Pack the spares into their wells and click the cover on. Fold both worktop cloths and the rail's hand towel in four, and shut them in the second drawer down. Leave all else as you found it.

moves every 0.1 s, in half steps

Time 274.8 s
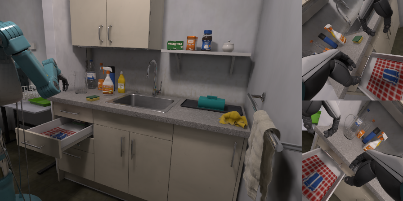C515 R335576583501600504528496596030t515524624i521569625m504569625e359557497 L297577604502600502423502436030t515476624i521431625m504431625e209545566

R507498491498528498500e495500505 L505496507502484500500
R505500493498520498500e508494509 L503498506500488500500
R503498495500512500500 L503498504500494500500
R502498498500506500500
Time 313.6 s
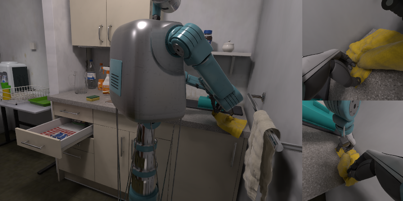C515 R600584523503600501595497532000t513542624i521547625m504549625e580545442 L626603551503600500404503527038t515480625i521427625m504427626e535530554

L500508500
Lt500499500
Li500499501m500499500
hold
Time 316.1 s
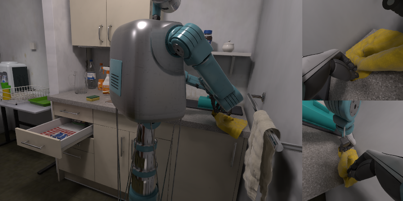C515 R600584523503600501595497532000t513542624i521547625m504549625e580545442 L626603551504600500404504527000t514463625i521448626m504448626e536530553

Lt502478493i499512495m500505497
L496508503t503474490i498515493m500507496
hold
Li500516493
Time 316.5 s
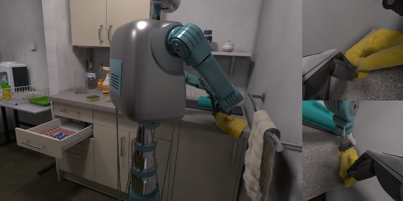C515 R600584523503600501595497532000t513542624i521547625m504549625e580545442 L626603551504600500404504527000t512461625i516447626m503449625e536530553

hold
hold
L496508499
hold
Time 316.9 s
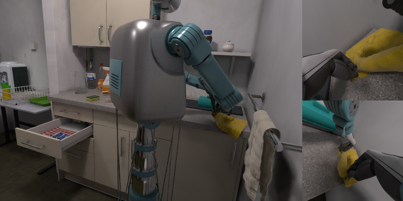C515 R600584523503600501595497532000t513542624i521547625m504549625e580545442 L626603551504600500404504527000t514461625i522448626m503449625e536530553

hold
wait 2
L498510500
hold
L496508499
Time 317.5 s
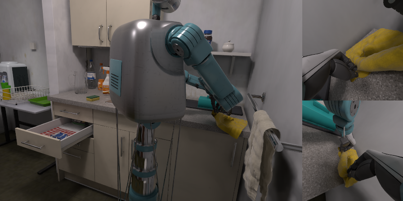C515 R600584523503600501595497532000t513542624i521547625m504549625e580545442 L626603551504600500404504527000t514461625i522448626m503449625e537529552

hold
hold
hold
hold
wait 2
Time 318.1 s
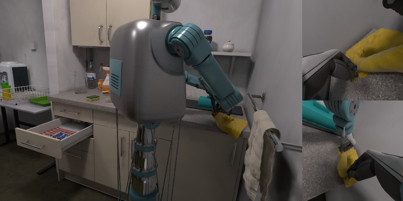C515 R600584523503600501595497532000t513542624i521547625m504549625e580545442 L626603551504600500404504527000t514461625i522448626m503449625e536530553

L492492503498498502500
L481484509498496502500
L474474514498494500500
L470470513498494500500
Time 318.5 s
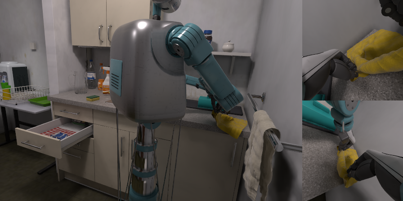C515 R600584523503600501595497532000t513542624i521547625m504549625e580545442 L624601552503600499403503525000t514460625i522448626m503449625e530534561

L472468515500494500500
R500500500 L470470515500492502500
L468472517500490502500
L467474520500490500500
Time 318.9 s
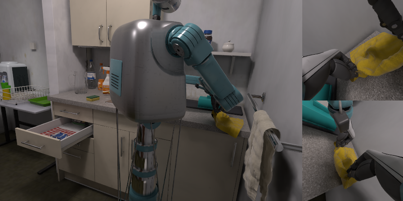C515 R600584523503600501595497532000t513542624i521547625m504549625e580545442 L617593556502600500402502518000t514460625i522448626m503449625e521537571

L467476520500490500500
L464478518498490500500
L467476520498490500500
L467478520500490500500
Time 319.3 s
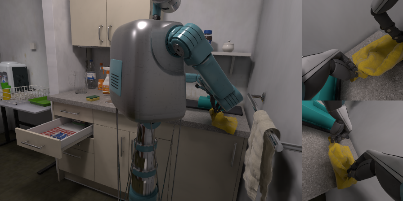C515 R600584523503600501595497532000t513542624i521547625m504549625e580545442 L610589560503600499401503512000t514460625i522448626m503449625e513538577

L470480517500492500500
L476484512500494502500
L487490506500496502500
hold
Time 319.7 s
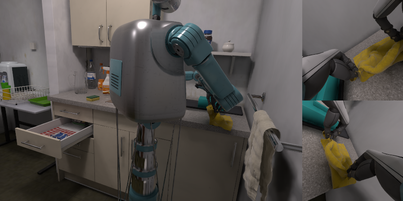C515 R600584523503600501595497532000t513542624i521547625m504549625e580545442 L604585563502600500400502506000t514460625i522448626m503449625e508538581

hold
hold
L500500500
L500500502
R491500508 L498500512500502500500
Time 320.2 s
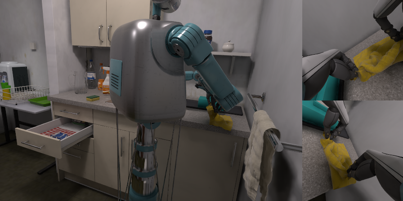C515 R600584524503600501595497532000t513542624i521547625m504549625e580545442 L604585563502600499400502506000t514460625i522448626m503449625e508538581

R481500517500502500500 L496500525500506498500
R472502525 L494500537500508498500
R468502527498504500500 L491502544500508500500
R466502530 L491500542500508500500
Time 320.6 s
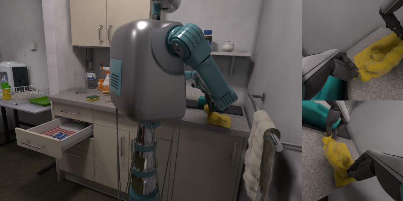C515 R594584529503600501596497529000t513542624i521547625m504549625e577546447 L603585571503600499401503512000t514460625i522448626m503449625e507537584

R466502528500504500500 L491502542500508500500
R466502528500504500500 L493500542500508500500
R466502528500504500500 L493500544500508500500
R466502530500504500500e490490536 L493500544500510498500
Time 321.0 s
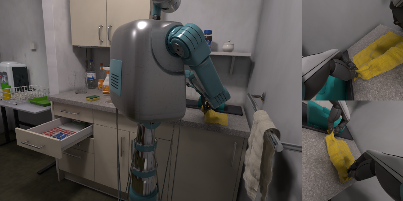C515 R586585535503600501596497526000t513542624i521547625m504549625e572546455 L601585580503600499402503518000t514460625i522448626m503449625e505534587

R468502529500504500500e498480537 L493502542500510498500
R474502525e497480533 L492502538500508500500
R477502520500502500500e494486525 L493500532500506500500
R485500510e497494517 L497500519
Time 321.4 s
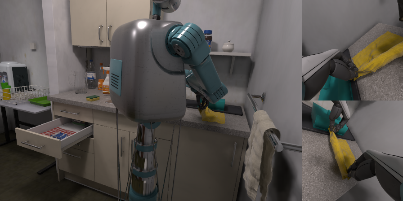C515 R581585540503600501597497524000t513542624i521547625m504549625e571543461 L600585588504600499403504523000t514460625i522448626m503449625e504532588

hold
R500500500
hold
hold
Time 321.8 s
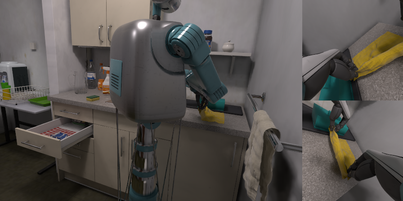C515 R581585540503600501597497524000t513542624i521547625m504549625e571542462 L600585588504600499403504523000t514460625i522448626m503449625e504532588

R490506502498500502500 L490506502502500502500
R483512505499498504500e499494508 L481512505503500506500
R477516508499498506500e504488512 L475516508501500506500
R475518508499498506500e506486511 L475518508501500506500
